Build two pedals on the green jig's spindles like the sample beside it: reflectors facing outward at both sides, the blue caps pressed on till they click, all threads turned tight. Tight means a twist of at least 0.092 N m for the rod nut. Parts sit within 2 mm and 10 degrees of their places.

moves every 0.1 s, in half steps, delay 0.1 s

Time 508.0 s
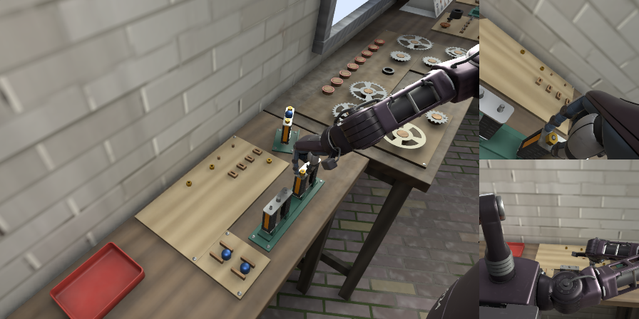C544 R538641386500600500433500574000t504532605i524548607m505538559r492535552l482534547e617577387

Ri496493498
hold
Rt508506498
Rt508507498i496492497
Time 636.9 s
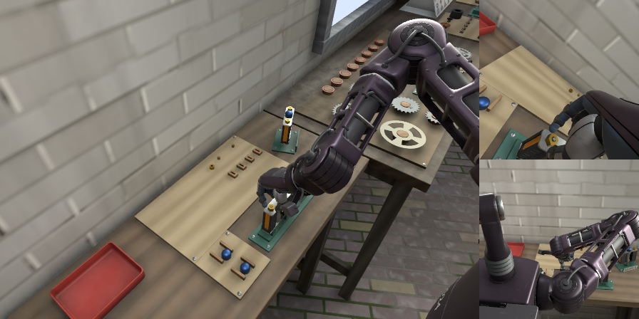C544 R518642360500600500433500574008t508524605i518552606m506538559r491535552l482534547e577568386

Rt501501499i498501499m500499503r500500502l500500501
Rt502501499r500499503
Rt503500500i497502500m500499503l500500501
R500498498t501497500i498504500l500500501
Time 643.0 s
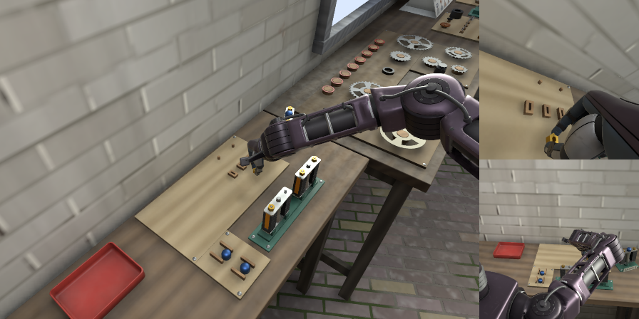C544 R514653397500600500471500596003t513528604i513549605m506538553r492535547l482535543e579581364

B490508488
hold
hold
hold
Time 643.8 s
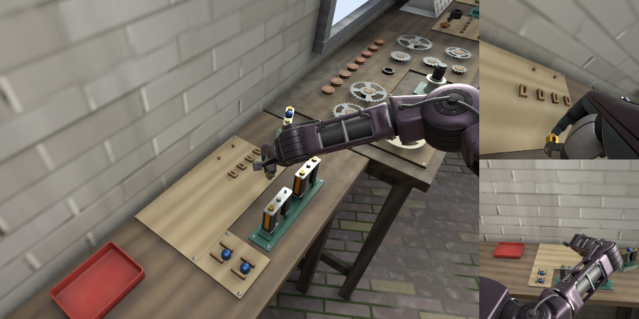C544 R519654395500600500474500597003t513528604i513549605m506538553r492535547l482535543e586581356

R502468491500496500500
R505436478500488500500
R514420451500470500500
R524428424500452500500e573446510
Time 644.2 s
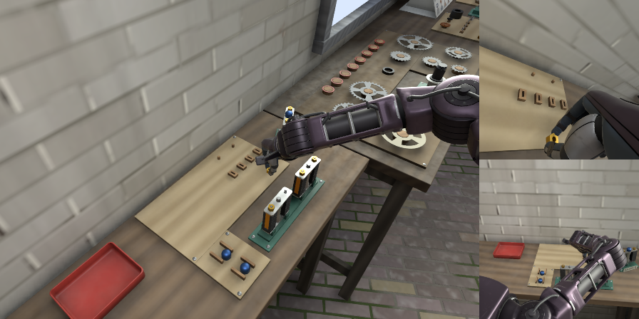C544 R520646393500600500469500595003t513528604i513549605m506538553r492535547l482535543e588578357

R531440405500440500500e583452508
R531454403500438500500e577462503
R524484424500452500500
R515512447498468499500
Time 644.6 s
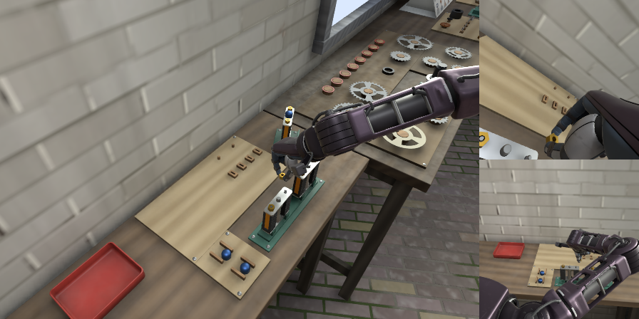C544 R526635374499600501433499574003t513528604i513549605m506538553r492535547l482535543e606568358

R507520471498484499500
hold
hold
hold
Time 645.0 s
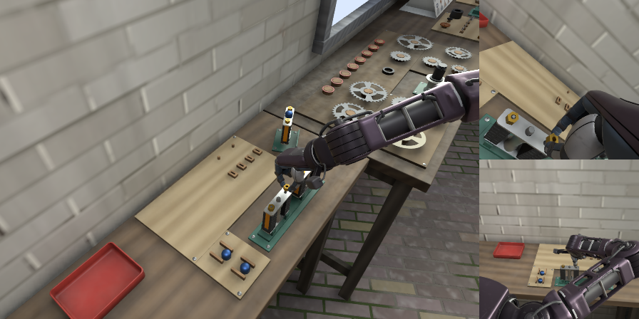C544 R527638371500600500428500569003t513528604i513549605m506538553r492535547l482535543e607569358

R500500498
R498502500
R498504500
R498508500
R500510498
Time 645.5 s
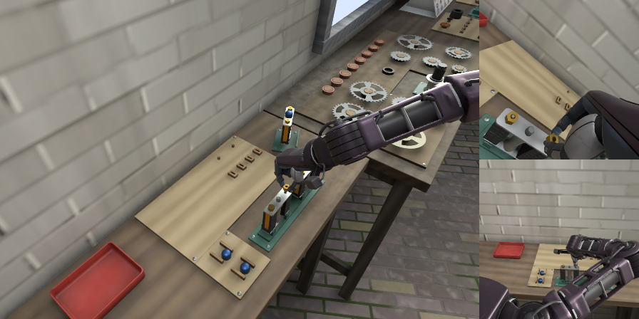C544 R527639371500600500428500569003t513528604i513549605m506538553r492535547l482535543e607569358

R500512498
R499510496
R500506498
hold
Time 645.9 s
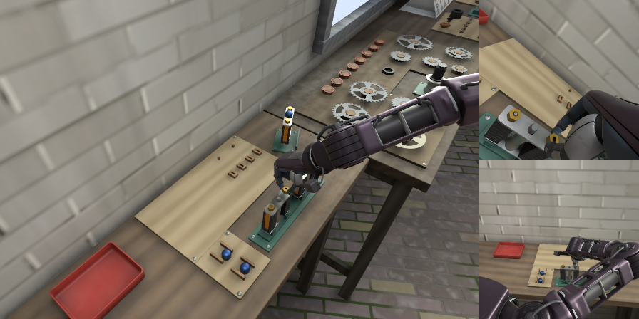C544 R526641371500600500428500569003t513528604i513549605m506538553r492535547l482535543e606571359

R500498498
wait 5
Rt501505498i501495498m500500501r500500501l500500501
Rt500496500i500504500m500500502
Rt499496500i501505500r500499502l500499502
Rt495497500i504503500m500500502r500499502
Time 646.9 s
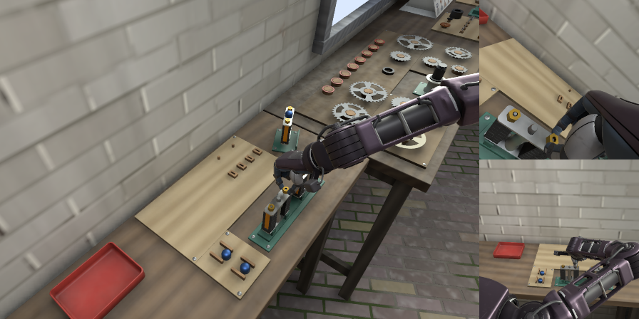C544 R526641371500600500428500569006t513526604i513550605m506538554r492535548l482535544e606571359

Rt492501500i508500500m500500502
Rt490504500i509496500r500500502l501500501
Rt493506500i506495500m500500502
Rt499507500i501493500l500500501
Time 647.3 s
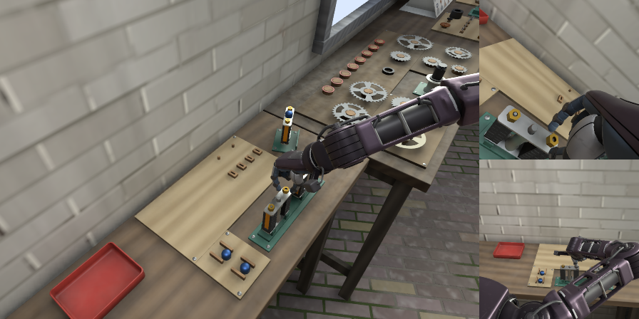C544 R526641371500600500428500569004t502527604i523549605m506538556r492534551l482534546e606571359

Rt505509499i496491498r500500501l500500501
Rt508510499i495489497
Rt509506499i496493497
Ri497494498
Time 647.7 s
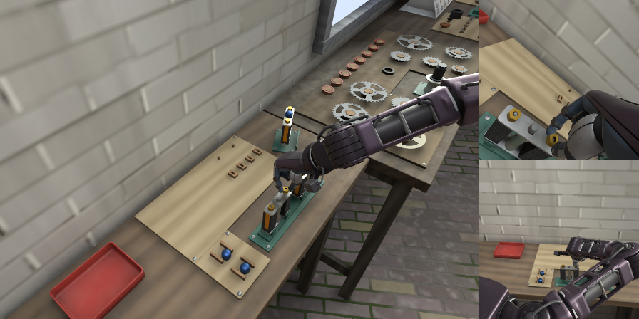C544 R526641371500600500428500569000t504531604i521545605m506538557r492534552l482534547e606571359

Rt509506498i497494497m500500501l500500501
Rt509507498
Ri497493496
Rt509508497i497492496r500500501
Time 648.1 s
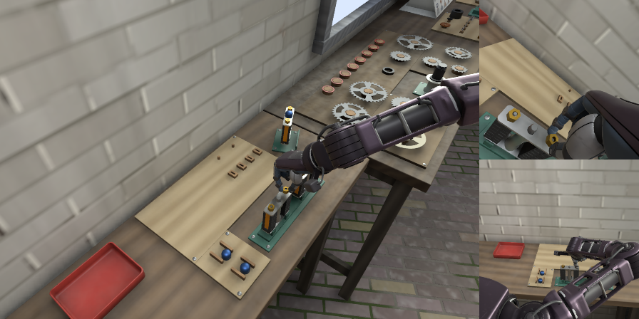C544 R526641371500600500428500569000t507529604i519546605m506538558r492534552l482534547e606571359

Ri497492497
Rt508510496i498491497
hold
Rt503499500i498501500
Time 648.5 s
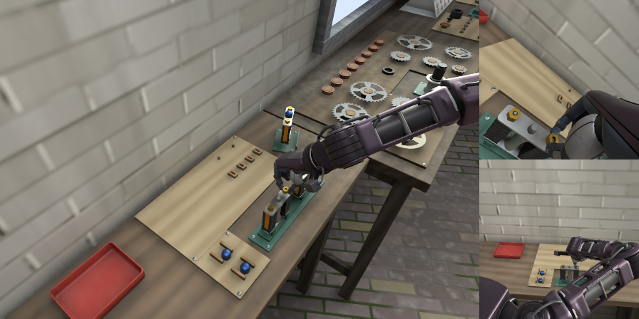C544 R526641371500600500428500569003t511528604i514548606m506538558r492534553l482534548e606571359

Rt502496500i499504500
Rt502496500i499505500
Rt498497500i502504500
Rt493500500i506501500
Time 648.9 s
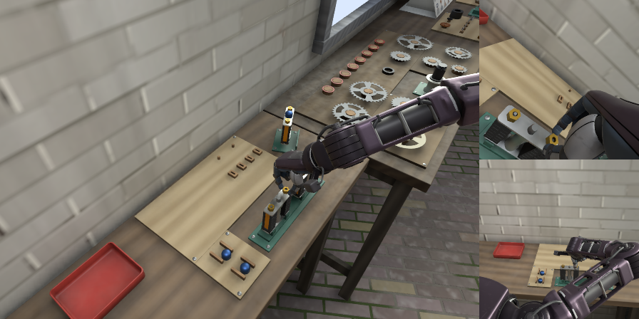C544 R526641371500600500428500569009t513523604i513553606m506538558r492534553l482534548e606571359

Rt489503500i509497500
Rt490506500i509495500
Rt496507499i505494499
Rt503509499i499492498
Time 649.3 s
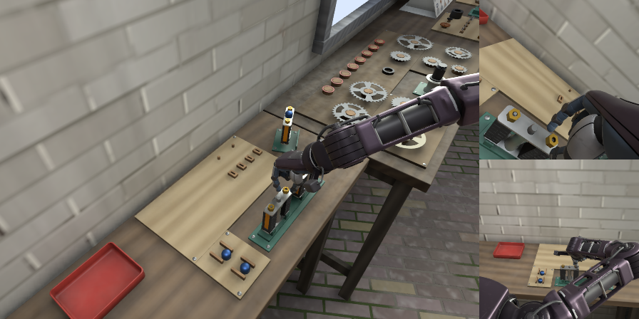C544 R526641371500600500428500569003t502528604i524548606m506538558r492534553l482534548e606571359

Rt508510498i495489497
Rt509507500i495492498
Rt508505499
Rt508506499i496494497
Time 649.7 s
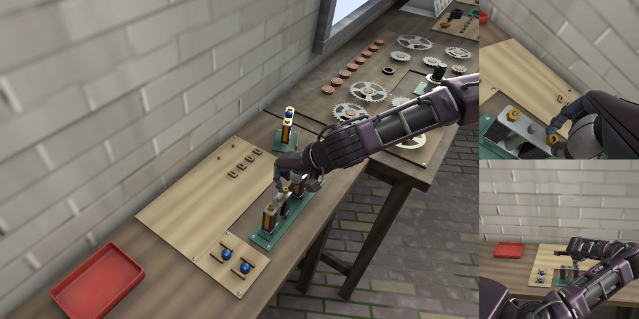C544 R526641371500600500428500569000t505531604i521545605m506538558r492534553l482534548e606571359

Rt508506498
Rt509507498i497493497
Rt509508497i497493497
Ri497492497
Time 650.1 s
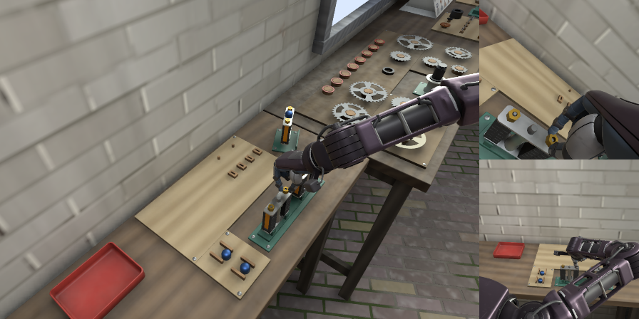C544 R526641371500600500428500569001t507529604i518546605m506538558r492534553l482534548e606571359

Rt508510497
hold
Rt503500500i498501500
Rt503498500i498503500
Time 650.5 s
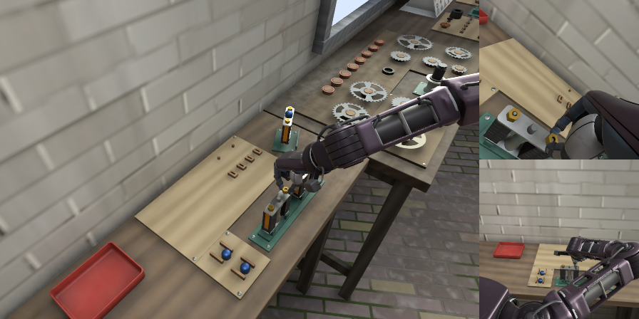C544 R526641371500600500428500569003t511527605i515548606m506538558r492534553l482534548e606571359

Rt502496499i498505499
Rt500497499i500504499
Rt495498500i504502500
Rt491502500i509499500
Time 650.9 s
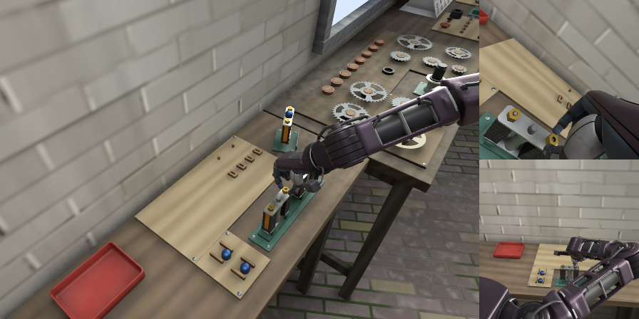C544 R526641371500600500428500569009t513524604i513553605m506538558r492534553l482534548e606571359

Rt489505500i510495500
Rt493506500i506494500
Rt500507499i500493499
Rt507509499i496490498
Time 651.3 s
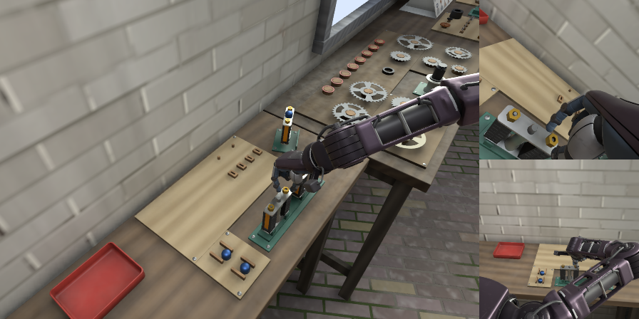C544 R526641371500600500428500569002t502528604i524548605m506538558r492534553l482534548e606571359

Rt509510498i495490497
Rt509506499i496493498
hold
Rt509506499
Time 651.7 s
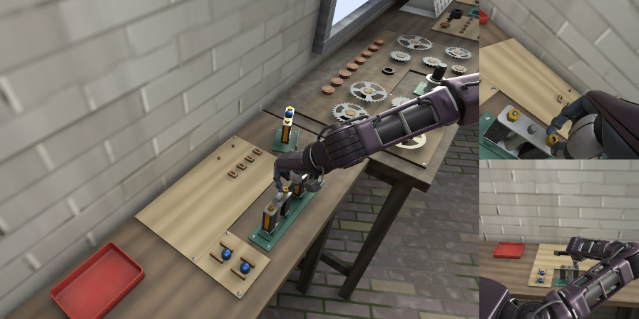C544 R526641371500600500428500569000t506530604i520546606m506538558r492534553l482534548e606571359

Ri497493497
Rt508508497i496492496
Rt508509497
Rt508510496i497491496
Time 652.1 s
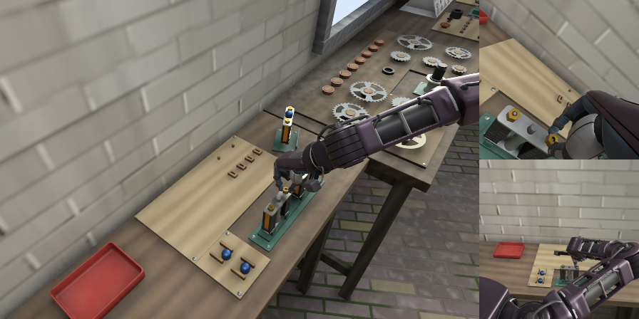C544 R526641371500600500428500569002t508528604i517547606m506538558r492534553l482534548e606571359

hold
Ri500491497
Rt503499500i499502500
Rt502496500i499505500
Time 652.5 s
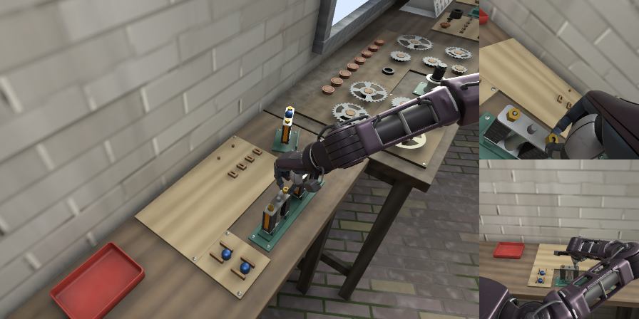C544 R526641371500600500428500569003t512527604i514548606m506538558r492534553l482534548e606571359

R499500496
Rt498498500i503503500
Rt492500500i507500500
Rt489504500i510497500
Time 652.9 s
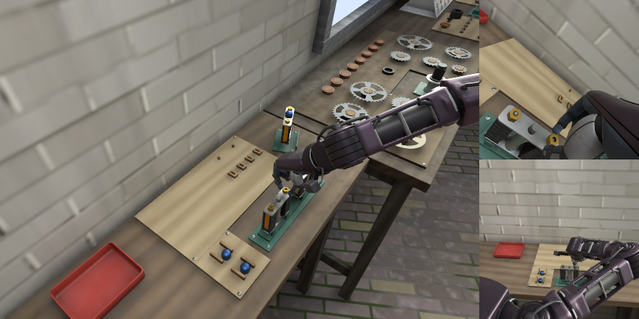C544 R526641371500600500428500569009t512524604i515553605m506538558r492534553l482534548e606571359

Rt490505500i508495500
Rt497507499i503494499
Rt504509499i497491498
Rt509510498i495489497
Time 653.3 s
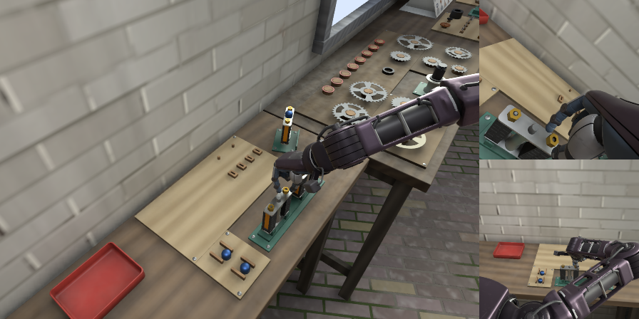C544 R526641371500600500428500569000t502529604i523547605m506538558r492534553l482534548e606571359

Rt510507499i496493498
hold
hold
Rt508507498i496493497
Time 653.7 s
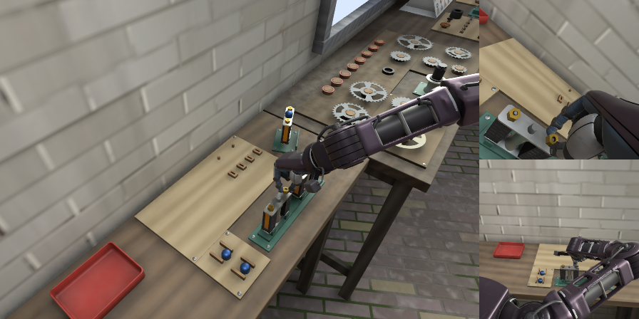C544 R526641371500600500428500569000t506530604i520545605m506538558r492534553l482534548e606571359

Rt508508498
Rt509508497
Ri498492496
Rt508510496i498491496
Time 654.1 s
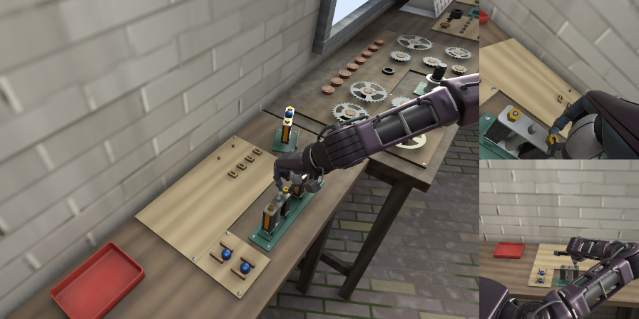C544 R526641371500600500428500569002t508528604i517547606m506538558r492534553l482534548e606571359

hold
Rt503500500i498501500
Rt503497500i499504500
Rt502496500i499505500
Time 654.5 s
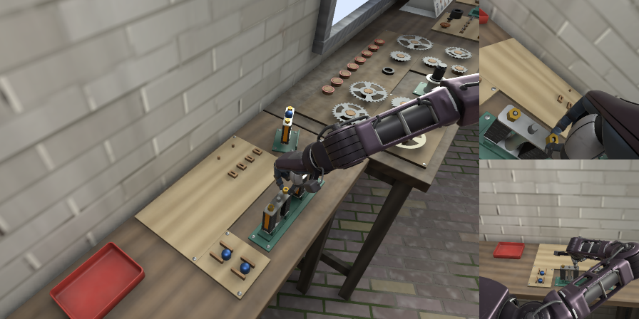C544 R526641371500600500428500569005t512526604i513549605m506538558r492534553l482534548e606571359

Rt499497500i501504500
Rt494499500i505501500
Rt490503500i509498500
Rt490505500i510495500
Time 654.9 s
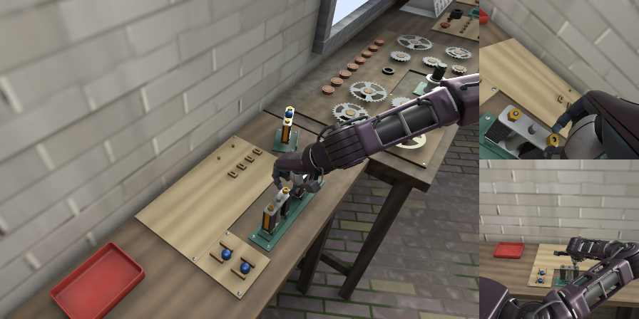C544 R526641371500600500428500569009t510523604i516553605m506538558r492534553l482534548e606571359

Rt494506500i505494500
Rt501508499i499492499
Rt507510498i495490497
Rt509510498i495490497
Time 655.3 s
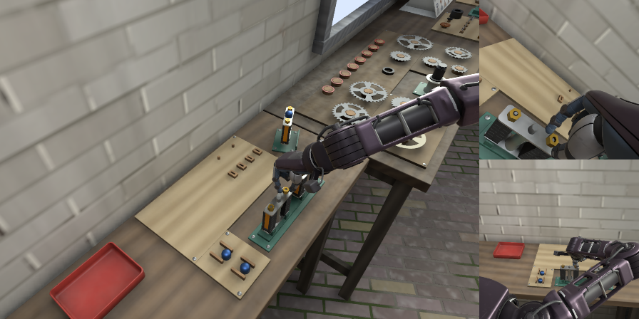C544 R526641371500600500428500569000t503530604i522545605m506538558r492534553l482534548e606571359

Rt509506499i497494498
Ri497494498
Rt509506498i497493497
Ri497493497
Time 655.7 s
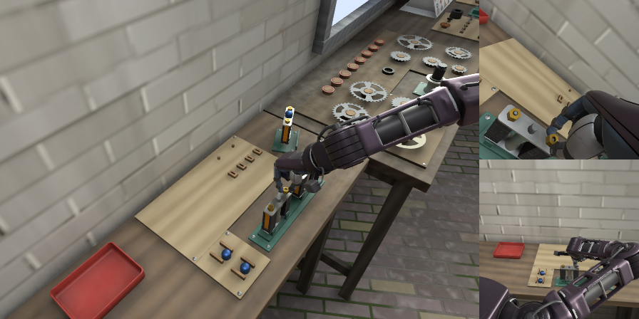C544 R526641371500600500428500569000t506530604i520546606m506538558r492534553l482534548e606571359

Rt509508497i497493496
Ri496492496
Rt508510497
hold
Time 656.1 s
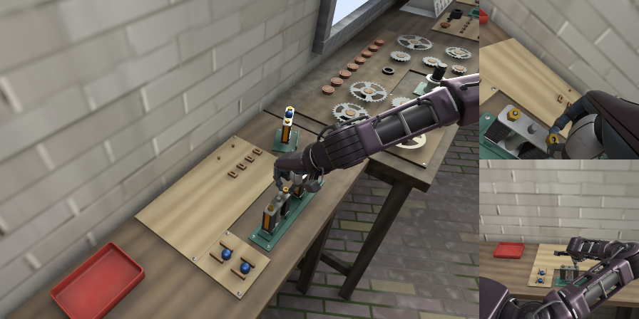C544 R526641371500600500428500569003t510527604i515548605m506538558r492534553l482534548e606571359

Rt506511496i500491497
Rt502499499i499503500
Rt502496499i499505500
Rt501496500i500505500
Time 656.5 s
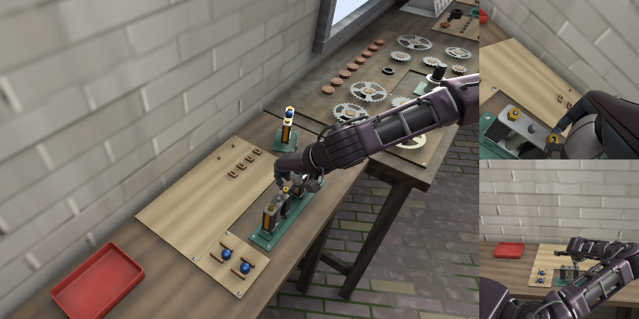C544 R526641371500600500428500569005t512526604i513550605m506538558r492534553l482534548e606571359

Rt497498500i504503500
Rt491501500i508499500
Rt489504500i510496500
Rt492506500i507494500
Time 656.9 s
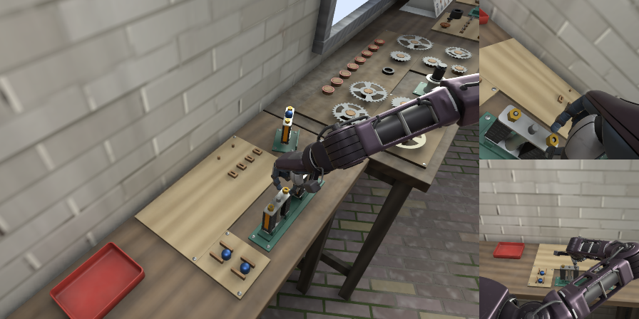C544 R526641371500600500428500569007t505525604i521551605m506538558r492534553l482534548e606571359

Rt499507500i502493499
Rt505509499i496491498
Rt508510499i494489497
Rt509506499i496493498
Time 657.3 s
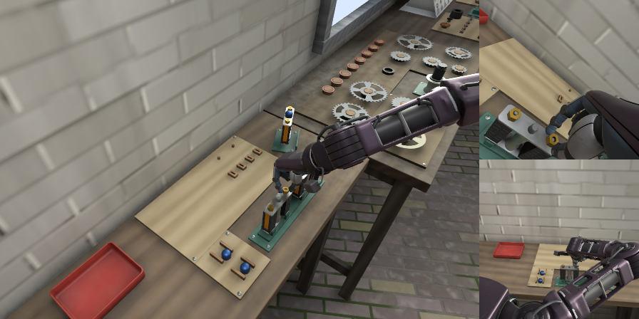C544 R526641371500600500428500569000t504531604i521545605m506538558r492534553l482534548e606571359

Ri497494498
Rt509506498
Ri497494497
Rt509508497i497493496
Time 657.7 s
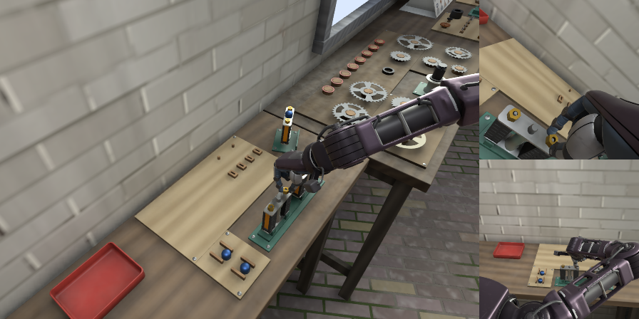C544 R526641371500600500428500569000t506529604i520546606m506538558r492534553l482534548e606571359

Rt508509497i496492496
Rt508510497
Ri498491497
Rt506511496
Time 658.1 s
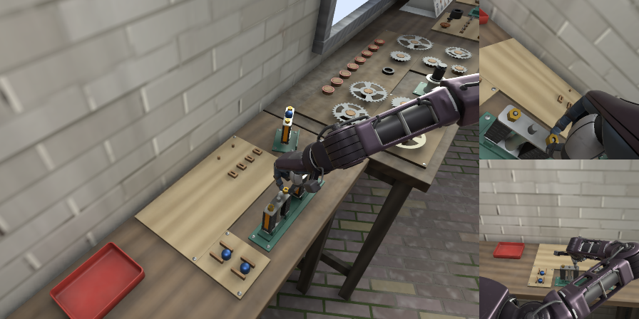C544 R526641371500600500428500569003t511527604i514548605m506538558r492534553l482534548e606571359

Rt502500499i499501500
Rt502497500i500504500
Rt501496500i499505500
Rt498497500i502504500
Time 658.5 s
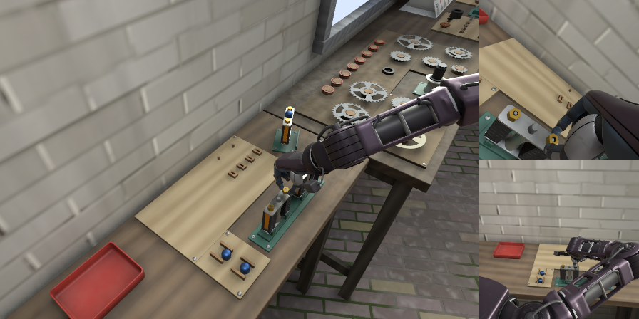C544 R526641371500600500428500569006t513525604i513550606m506538558r492534553l482534548e606571359

Rt493500500i506501500
Rt490503500i510497500
Rt490505500i509495500
Rt496506499i504494499
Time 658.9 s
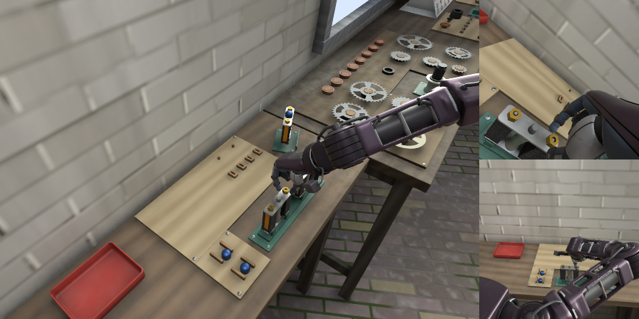C544 R526641371500600500428500569006t504526604i522550606m506538558r492534553l482534548e606571359

Rt502509499i498492498
Rt508510498i495489497
Rt509507499i495492498
Rt509506499
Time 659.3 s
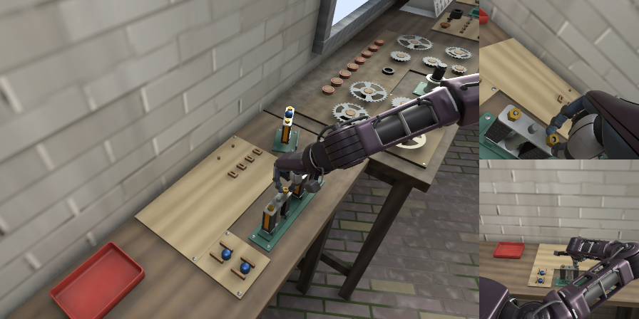C544 R526641371500600500428500569000t504531604i521545605m506538558r492534553l482534548e606571359

R500500498
Rt508507498
Rt508508498i497493497
Rt509508497i497493496
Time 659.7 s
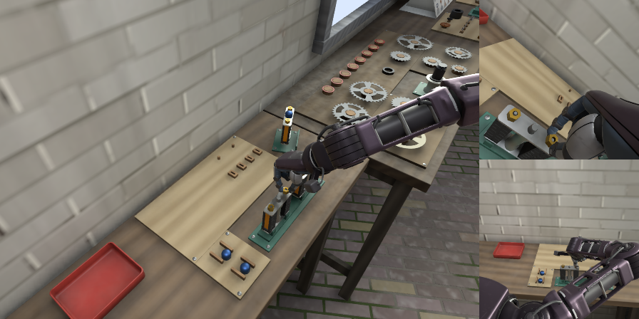C544 R526641371500600500428500569000t506529604i519546606m506538558r492534553l482534548e606571359

Rt509509497i497492496
Ri498491496
hold
Rt503500499i498501500
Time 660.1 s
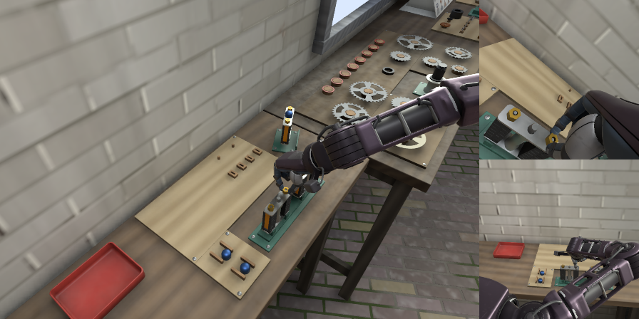C544 R526641371500600500428500569003t511527604i515548605m506538558r492534553l482534548e606571359

Rt503498499i499503500
Rt503496499i499505500
Rt500497500i500504500
Rt495499500i504502500
